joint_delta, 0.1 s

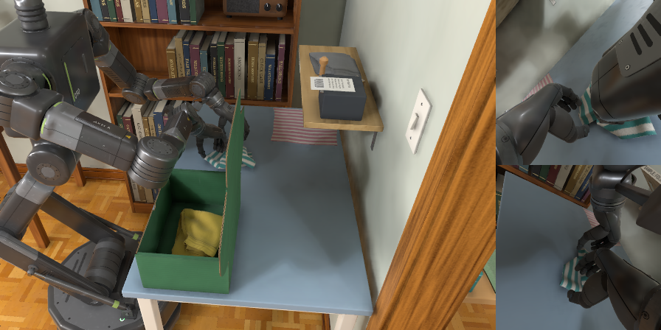R joints 68 11 -98 96 34 -54 55, 406 120 806, 2 2 -100, 69 72 3, 42, tips 15 18 124, 21 75 126, 4 75 126, -12 76 122, -27 78 109. L joints 18 27 -22 107 25 -71 12, 482 195 807, 4 -1 -100, -96 28 -4, 42, tips 15 -19 124, 21 -75 125, 4 -76 125, -12 -76 122, -28 -78 109. Torso joints 311. Base. Camera 526 -984 1623, 1 78 -62, 100 0 1

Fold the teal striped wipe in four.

R491502489487499537473499t500500500i500500500m500500500r500500500l500500500 L484495500489488532501499t500500500i500500500m500501500r500500500l500500500 B500500500
